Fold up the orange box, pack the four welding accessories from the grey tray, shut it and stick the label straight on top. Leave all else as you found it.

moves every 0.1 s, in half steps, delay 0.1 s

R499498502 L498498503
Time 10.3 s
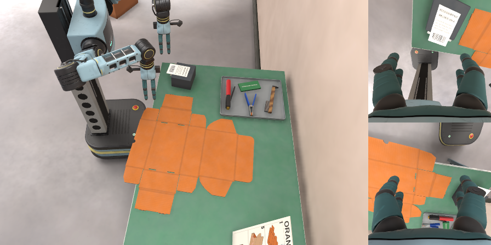C556 R459756475500600500495500600112t519434631i519566631m481566631r481434631e392700439 L474749543500600500505500400112t519566631i519434631m481434631r481566631e450707615

R499494502 L498496503
R497484501e502486501 L499486502e501486498
R496470502e500470500 L497470501e501472498
R496454502e500454500 L497452501e499454497
R496438502e502446501 L496438502e499444497
R498430503e502440501 L496430502e498440496
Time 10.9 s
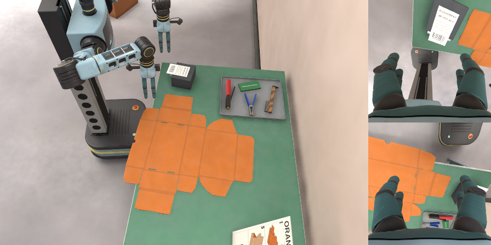C556 R459752475500600500495500600112t519434631i519566631m481566631r481434631e392696439 L474745543500600500505500400112t519566631i519434631m481434631r481566631e450703615

R499432502e502440501 L498434503e499440497
R499438502e502440501 L499438502e499442497
R497442501e502442501 L499442502e501444498
R497442501e503442499 L499442502e501444498
R496440502e501442498 L496440502e501442498
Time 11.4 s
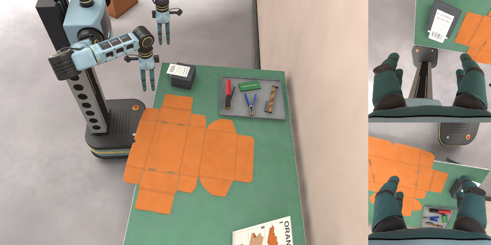C556 R459739475500600500495500600112t519434631i519566631m481566631r481434631e392685439 L474732543500600500505500400112t519566631i519434631m481434631r481566631e450691614

R498438503e503440499 L496438502e500440500
R498438503e502440501 L496440502e500440500
R498440503e502442501 L498440503e499442497
R497444501e502444501 L498444503e501446498
R497448501e501446498 L498448503e501446498
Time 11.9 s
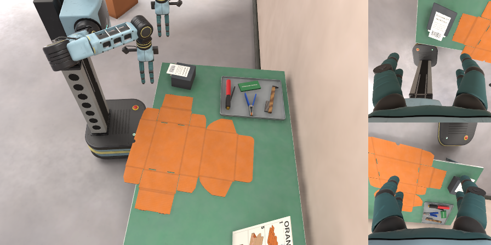C556 R459728475500600500495500600112t519434631i519566631m481566631r481434631e392673439 L474721543500600500505500400112t519566631i519434631m481434631r481566631e450680615

R497456501e502448497 L499456502e503450499
R498470503e504462498 L497470501e503464499
hold
hold
L498496503
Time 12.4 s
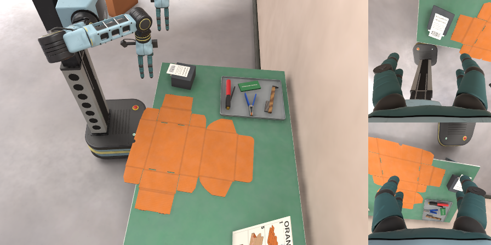C556 R459720475500600500495500600112t519434631i519566631m481566631r481434631e392664439 L474713543500600500505500400112t519566631i519434631m481434631r481566631e450671615

hold
hold
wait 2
B500496499
B500490497
R497498498 B499482495
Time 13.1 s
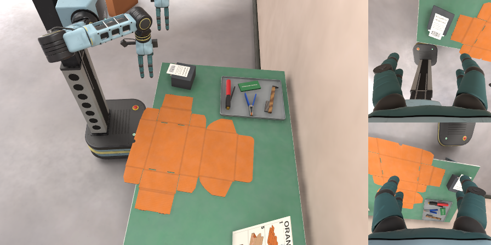C556 R459720475500600500495500600112t519434631i519566631m481566631r481434631e392664439 L474713543500600500505500400112t519566631i519434631m481434631r481566631e450671614

B498475493
B498468491
B498462489
B498457488
B497452486
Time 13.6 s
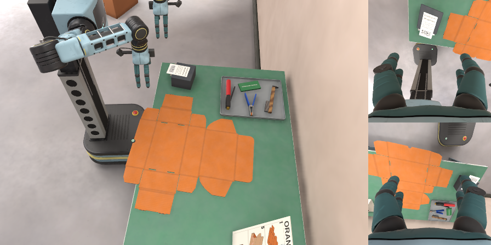C556 R456720459500600500498500600112t519434631i519566631m481566631r481434631e388664424 L474713526500600500502500400112t519566631i519434631m481434631r481566631e451671598

B497448485
B497444484
B497440483
B496438482
B496437482
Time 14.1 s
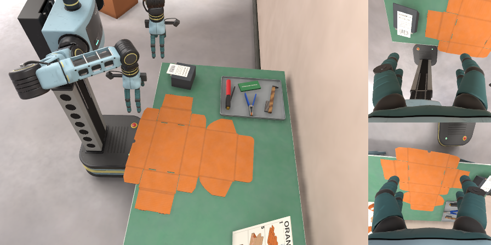C556 R451720427500600500503500600112t519434631i519566631m481566631r481434631e380664396 L471713493500600500497500400112t519566631i519434631m481434631r481566631e453671566

B496436482
B496436482
B496437482
B496439483
B496442484
